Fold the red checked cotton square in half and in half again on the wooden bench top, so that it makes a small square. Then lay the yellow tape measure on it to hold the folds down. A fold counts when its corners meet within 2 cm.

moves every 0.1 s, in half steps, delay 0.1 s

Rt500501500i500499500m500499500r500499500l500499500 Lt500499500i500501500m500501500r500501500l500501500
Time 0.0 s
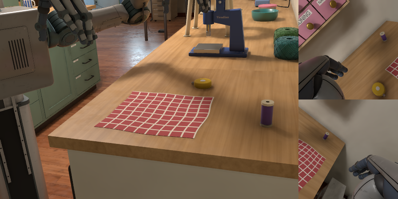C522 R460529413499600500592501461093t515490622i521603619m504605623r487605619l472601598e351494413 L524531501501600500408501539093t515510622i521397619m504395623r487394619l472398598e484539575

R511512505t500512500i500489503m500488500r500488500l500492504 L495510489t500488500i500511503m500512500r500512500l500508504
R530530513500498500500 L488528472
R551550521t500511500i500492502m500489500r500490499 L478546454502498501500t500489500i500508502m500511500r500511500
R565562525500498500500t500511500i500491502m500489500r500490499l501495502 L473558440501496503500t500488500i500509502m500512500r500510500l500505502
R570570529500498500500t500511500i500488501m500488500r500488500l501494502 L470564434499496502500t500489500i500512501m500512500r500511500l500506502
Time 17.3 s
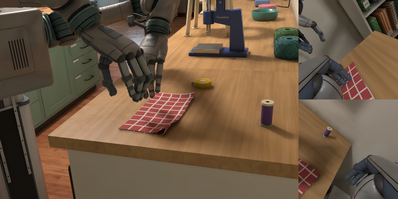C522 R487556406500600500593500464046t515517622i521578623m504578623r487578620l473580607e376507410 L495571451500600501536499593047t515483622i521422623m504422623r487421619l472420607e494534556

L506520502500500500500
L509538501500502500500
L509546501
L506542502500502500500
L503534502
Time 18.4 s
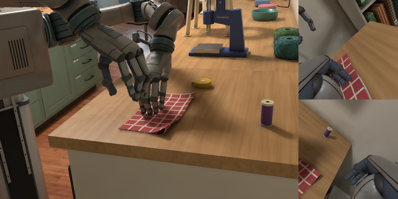C522 R487556407500600500593500464046t515517622i521578623m504578623r487578620l473580607e376507410 L497582451501600501537499593047t515484622i521422623m504422622r487421619l472420607e494536556

hold
L501508498t500495500i500505500m500504500r500505500l500505501
L500508500m500505500
Li500505500m500505500r500505500l500505501
Lt500496500i500504500m500505500r500505500l500506500
L502508501t500496500i500504500m500505500
Lt500496500i500504500r500504500l500505500
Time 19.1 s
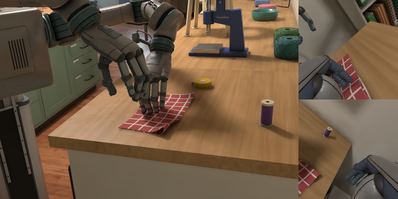C522 R487556407500600500593500464046t515517622i521578623m504578623r487578620l473580607e376507410 L496582451501600501537499593039t515481622i521427623m504426623r487427619l472426608e494536556

L500508500t500495500i500504500m500505500r500504500l500507500
Lt500495500i500504500m500505500r500504500
L502508501t500494500i500504500m500505500r500504500l500506500
Lt501494500i500504500m500505500r500504500l500504500
Lt501494500i500504500m500505500r500504500l500504500
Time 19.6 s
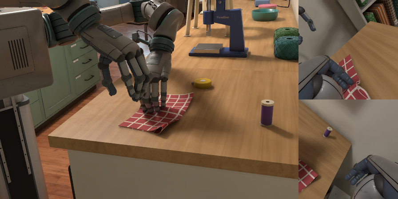C522 R487556407500600500593500464046t515517622i521578623m504578623r487578620l473580607e376507410 L496582451501600501537499593030t514478622i521433623m504432623r487434619l472436608e494536556

Lt501493500i500504500m500505500r500504500l500504500
Lt500493500i500504500m500506500r500504500l500504500
Lt500493499i500504499m500506500r500504500l500504500
Lt500492499i500505499m500505500r500504500l500505499
Lt500493499m500506500r500504500l500505499
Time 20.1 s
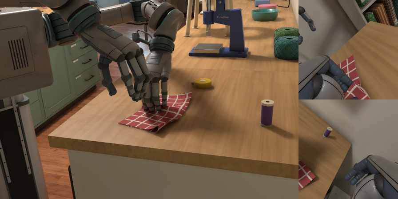C522 R487556407500600500593500464046t515517622i521578623m504578623r487578620l473580607e376507410 L497582451501600501537499593018t515472623i521439622m504438623r487440619l472442608e494536556

L500508500t500494500i501500500m500505500r500504500
L500506500t500494500i500503499m500505500r500505500l501500500
Lt500493500i500504499m500505500r500505500
L502506501t501492499m500506500r500505500
Lt501497499i500501500m500506500r500505500
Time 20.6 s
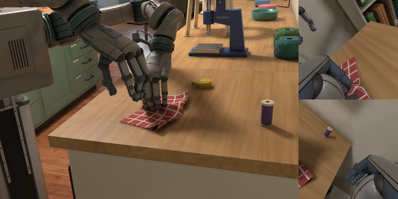C522 R487556407500600500593500464046t515517622i521578623m504578623r487578620l473580607e376507410 L497582451501600501537499593006t514466623i521444621m504445623r487447619l473446607e494536556

L500506500i500504499m500507499r500504500l499501500
Lm501502499l499496501
Li500505499
Li500505499
hold
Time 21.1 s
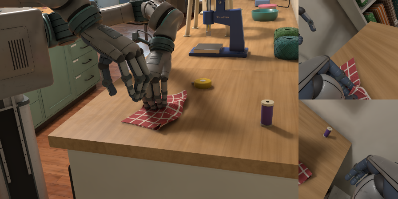C522 R487556407500600500593500464046t515517622i521578623m504578623r487578620l473580607e376507410 L496582451501600501537499593004t515467623i521446621m504449624r487452619l472444607e494536556

Lt501488497m500503499l501501500
Lt503473488i498512495m500508496l501502500
L499504502t506460478i498519491m501512494l501503500
L499492504499498502500t507457474i498522489m501514493
L502476508499496502500
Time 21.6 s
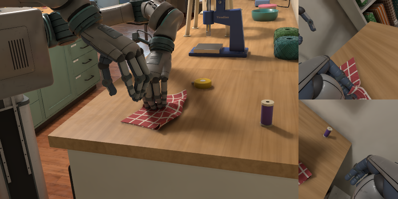C522 R487556407500600500593500464046t515517622i521578623m504578623r487578620l473580607e376507410 L496582451501600501537499593002t514464622i520447620m504449623r487452620l473443607e494536556

L501458516500494500500l500501500
L503448521500492500500i498523489m500516492l500501500
L502446528500488500500t507458474
L503448534500482500500l500502500
L503458531500474500500i498523488m501517491
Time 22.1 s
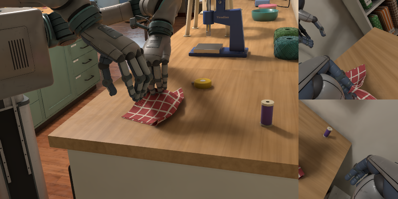C522 R487556407500600500593500464046t515517622i521578623m504578623r487578620l473580607e376507410 L497571456500600500530500595001t514464623i521447621m505447625r487452619l473445607e492536561

L504466529500468500500
L503470531500466500500l500502500
L503468534500464500500
L503466538502464501500
L503462541502464501500l500502500
